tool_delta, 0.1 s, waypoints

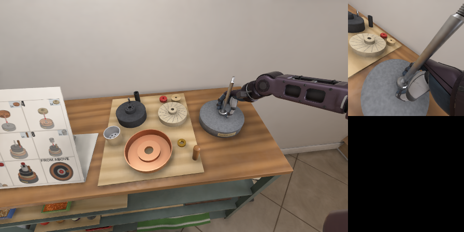R 194 467 443, -24 95 -18, -32 10 94, 40, tips 12 13 104, 20 65 105, 6 67 106, -8 34 55, -18 33 50. Base. Camera 530, 0 75 67, 100 0 0

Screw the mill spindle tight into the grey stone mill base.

R501501503518494438501t500500500i500500500m500503501r500500499l501500499 B500500500
